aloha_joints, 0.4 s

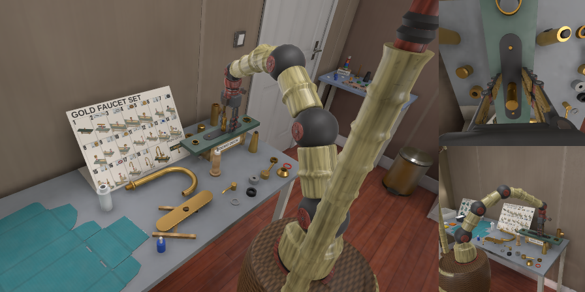R joints 24 35 17 67 -1 60 -116, 687 -297 126, 0 -1 -100, -100 -4 0, 49. Torso joints 114. Base. Camera -109 563 818, 57 -59 -57, -67 -74 9
[0.422, 0.617, 0.291, 1.169, -0.009, 1.051, -2.032, 0.37, 0.114, 0.000, 0.000, 0.000]

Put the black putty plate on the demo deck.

[0.420, 0.619, 0.291, 1.169, -0.008, 1.052, -2.031, 0.48, 0.114, 0.000, 0.000, 0.000]
